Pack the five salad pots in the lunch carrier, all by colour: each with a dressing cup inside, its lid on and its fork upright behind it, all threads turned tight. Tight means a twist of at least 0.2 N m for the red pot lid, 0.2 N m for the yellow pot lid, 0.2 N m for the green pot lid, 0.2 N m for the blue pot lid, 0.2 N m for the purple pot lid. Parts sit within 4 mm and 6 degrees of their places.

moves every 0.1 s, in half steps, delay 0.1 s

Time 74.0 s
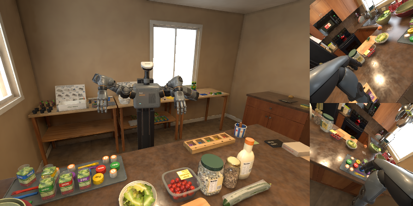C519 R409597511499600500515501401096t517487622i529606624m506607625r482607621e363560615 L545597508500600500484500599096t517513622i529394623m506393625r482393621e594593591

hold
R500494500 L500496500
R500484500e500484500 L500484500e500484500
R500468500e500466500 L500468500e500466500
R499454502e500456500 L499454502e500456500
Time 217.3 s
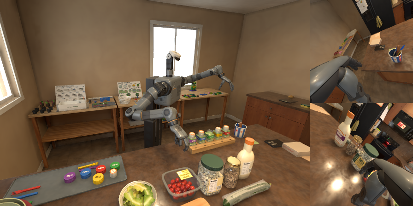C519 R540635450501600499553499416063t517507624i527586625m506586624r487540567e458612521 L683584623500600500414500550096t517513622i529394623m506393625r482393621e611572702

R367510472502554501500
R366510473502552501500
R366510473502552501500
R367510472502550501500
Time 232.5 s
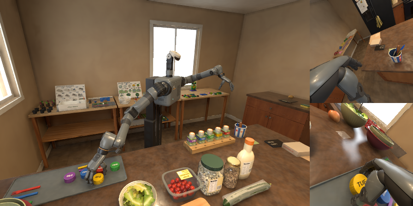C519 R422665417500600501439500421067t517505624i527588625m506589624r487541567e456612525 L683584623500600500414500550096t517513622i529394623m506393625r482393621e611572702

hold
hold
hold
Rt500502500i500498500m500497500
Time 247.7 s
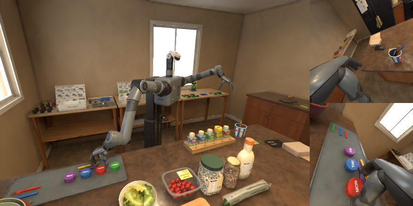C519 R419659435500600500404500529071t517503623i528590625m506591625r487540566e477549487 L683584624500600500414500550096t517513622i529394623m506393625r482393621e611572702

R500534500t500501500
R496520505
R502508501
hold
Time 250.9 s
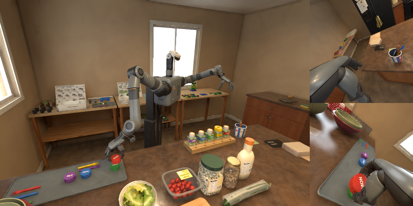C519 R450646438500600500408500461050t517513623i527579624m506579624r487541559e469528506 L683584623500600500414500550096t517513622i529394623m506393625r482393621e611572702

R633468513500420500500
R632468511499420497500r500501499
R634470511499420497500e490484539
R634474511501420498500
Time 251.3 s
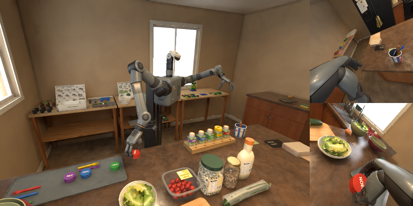C519 R475640441500600499439500420050t517513623i527579624m506579625r487542557e469523513 L683584623500600500414500550096t517513622i529394623m506393625r482393621e611572702

R634478511500422500500e502490512
R634482511500424500500e510492497
R634488511501426498500
R635492512501428498500
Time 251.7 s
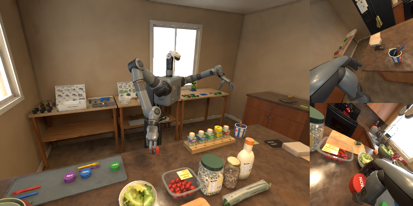C519 R504635444500600499492499400050t517513623i527579624m506579625r487542557e469520516 L683584623500600500414500550096t517513622i529394623m506393625r482393621e611572702

R635492512501430498500
R636494517501432498500
R635494523500436500500
R633494533500440500500
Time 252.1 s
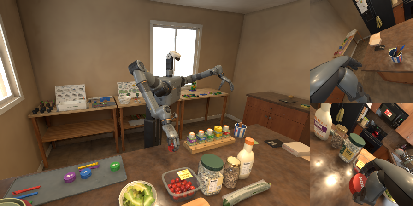C519 R533634448500600500542500409050t517513623i527579624m506579625r487542557e471523510 L683584623500600500414500550096t517513622i529394623m506393625r482393621e611572702

R630494542501446498500
R626492551501450498500
R621490558501454498500
R617492567499460497500
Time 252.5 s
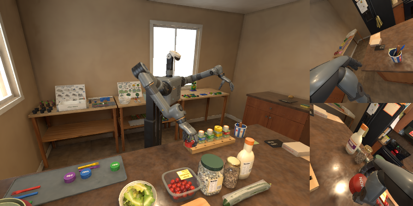C519 R560632458500600500574500433050t517513623i527579624m506579625r487542557e477526501 L683584623500600500414500550096t517513622i529394623m506393625r482393621e611572702

R614492575498464499500
R612492580500470500500
R606490580501476498500t503517498r500501499
R601490580499480497500
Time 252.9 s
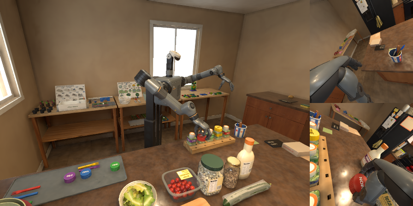C519 R584631475500600500588501453050t517513623i527579624m506579625r487542557e483537489 L683584624500600500414500550096t517513622i529394623m506393625r482393621e611572702

R601490580498484499500
R603492581500490500500
R606494584500494500500
R610494590
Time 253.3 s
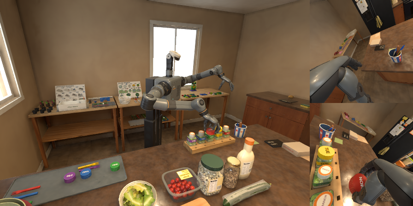C519 R605629491500600500592500461050t518513623i527579624m506579625r486543556e492572477 L683584623500600500414500550096t517513622i529394623m506393625r482393621e611572702

R609494592500502500500e642584502
R608494590500506500500t500517498e647558515
R605496586501510498500e646540529
R603500585501512498500
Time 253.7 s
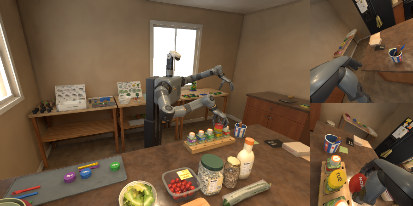C519 R629628511500600500591500459050t518513623i527579624m506579625r486543556e522592478 L683584623500600500414500550096t517513622i529394623m506393625r482393621e611572702

R600502582501512498500
R589506573501512498500
R566518555501510498500
R542524534501506498500
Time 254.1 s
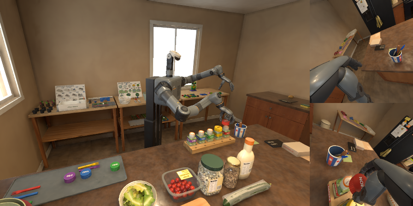C519 R650630529500600500587500450050t517513623i527579624m506579625r486543556e553597491 L683584624500600500414500550096t517513622i529394623m506393625r482393621e611572702

R518516514
hold
hold
R498500499500500500500
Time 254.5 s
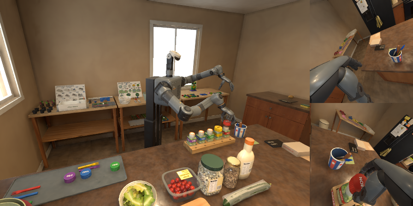C519 R652632531500600500586500450050t517513623i527579624m506579625r486543556e555598493 L683584623500600500414500550096t517513622i529394623m506393625r482393621e611572702

hold
hold
R497514501
R494528500
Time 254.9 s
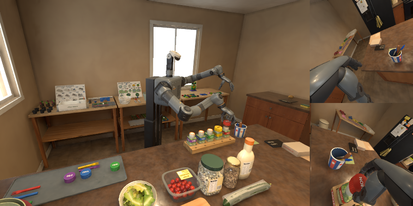C519 R652632531500600500586500450050t517513623i527579624m506579625r486543556e555598493 L683584624500600500414500550096t517513622i529394623m506393625r482393621e611572702

R494530500
R498522499
R502520501
R502518501e498500499
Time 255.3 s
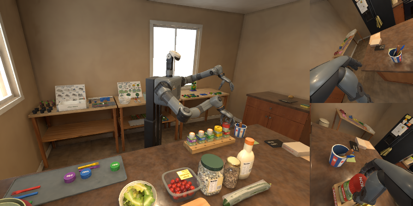C519 R652639531500600500586500450050t517513623i527579624m506579625r486543556e554601494 L683584623500600500414500550096t517513622i529394623m506393625r482393621e611572702

R500516500
R498512499500504500500
R499508502500522500500
R501502503500544500500
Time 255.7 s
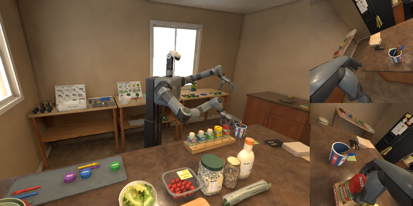C519 R651641530500600500585500447050t517513623i527579624m506579625r486543556e554601494 L683584623500600500414500550096t517513622i529394623m506393625r482393621e611572702

R502502501500568500500
R502502501500584500500
R503502503500590500500t503517498m500491498e557512571
R503502503500590500500
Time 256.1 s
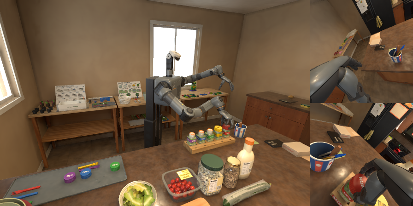C519 R652641531500600501548500412050t516513623i527579624m506579625r486543556e561605504 L683584623500600500414500550096t517513622i529394623m506393625r482393621e611572702

R503504503500576500500e553476550
R501504503499562502500e552428510
R500504500499556502500e550408499
R501504498499566502500e550408516
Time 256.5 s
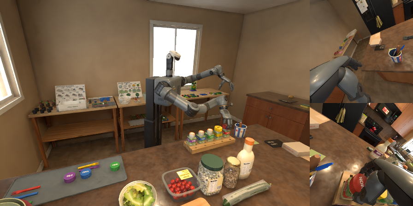C519 R652641531501600500497500400050t517513623i527579624m506579624r486543556e572599513 L683584623500600500414500550096t517513622i529394623m506393625r482393621e611572702

R503504499502580501500e551416538
R502502501502580501500e542438550
R502502501502566501500e532456548
R501502498500544500500
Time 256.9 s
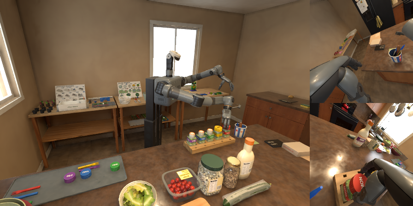C519 R652641531500600499442499418050t517513623i527579624m506579624r486543556e584580522 L683584624500600500414500550096t517513622i529394623m506393625r482393621e611572702

hold
R500502500
hold
Rt503516499i499492500m500492499
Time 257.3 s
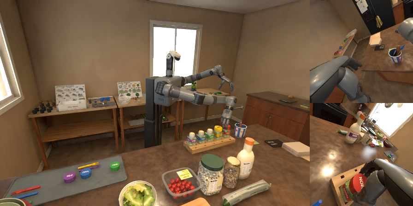C519 R652641531500600499436500424050t517513623i527579624m506579624r486543556e584579524 L683584623500600500414500550096t517513622i529394623m506393625r482393621e611572702

Rt502508500i500496500m500496500
Rt500499500i500500499m500499500e504490502
R503498499i500501500m500501500
R503494499t500498500i500501500m500502500e503482499
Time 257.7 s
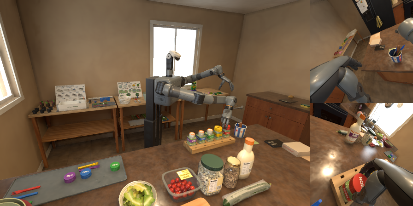C519 R652641531500600499436499423052t517512624i527580624m506580625r486543556e585579524 L683584624500600500414500550096t517513622i529394623m506393625r482393621e611572702

R495474496t500498500i500502500m500502500e502466486
R487448488500496500500t500497500i500503500m500503500e493444465
R468444474500486500500t500492500i501508500m500509500r500498504e478424437
R442464452500474500500t500489500i501512501m500513500r500499505e458414414 Le500500500
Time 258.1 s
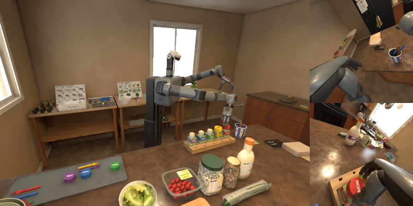C519 R650633528501600499439500420061t517508624i527585624m506585625r486543557e583567516 L683584624500600500414500550096t517513622i529394623m506393625r482393621e611572702

R416484431500466500500i501510500r500499505e431420394
R396496416501458503500r500499506e408440387
R389500412501456503500e387458389
R388504413501456503500r500499504e379468405
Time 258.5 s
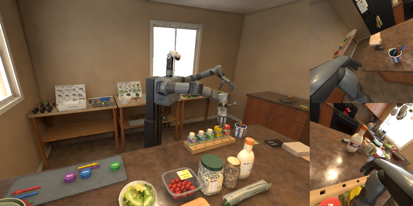C519 R630631511501600500465500406080t517499624i528594625m506595625r487541564e565553493 L683584623500600500414500550096t517513622i529394623m506393625r482393621e611572702

R388504415499460502500e368472420
R390504416499462502500e360474436
R390504416500466500500r500500501
R390504414500470500500
